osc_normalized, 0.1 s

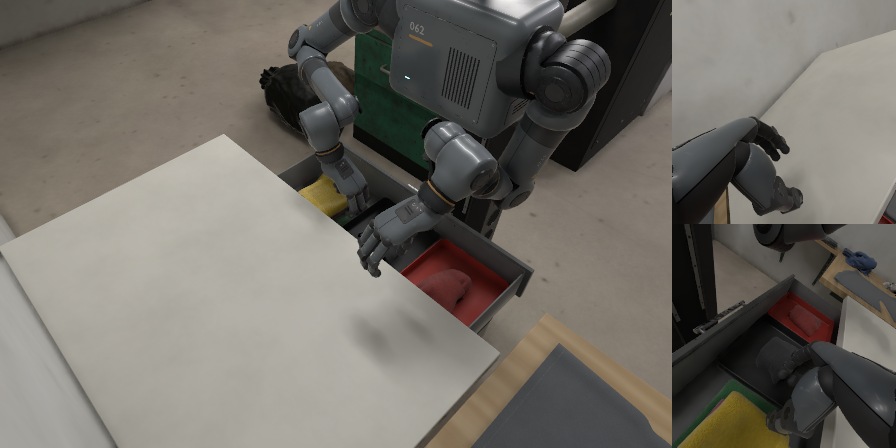R 270 -106 116, -11 -22 -97, -3 98 -22, 47, tips 17 15 124, 26 79 125, 6 79 125, -15 79 121. L 430 150 263, 9 -4 -99, -94 33 -10, 51, tips 17 -13 124, 27 -80 125, 6 -80 125, -16 -80 121. Base. Camera 872 490 953, -46 -49 -74, -73 69 0

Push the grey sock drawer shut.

[0.013, 0.019, 0.033, 0.020, 0.003, -0.001, -0.07, 0.000, -0.007, 0.000, 0.000, 0.014, 0.000, 0.000, 0.012, 0.000, 0.000, 0.007, 0.000, 0.000, 0.000, 0.000, 0.000, 0.000, 0.000, -0.06, 0.000, 0.000, 0.000, 0.000, 0.000, 0.000, 0.000, 0.000, 0.000, 0.000, 0.000, 0.000, 0.000, 0.000, 0.000]
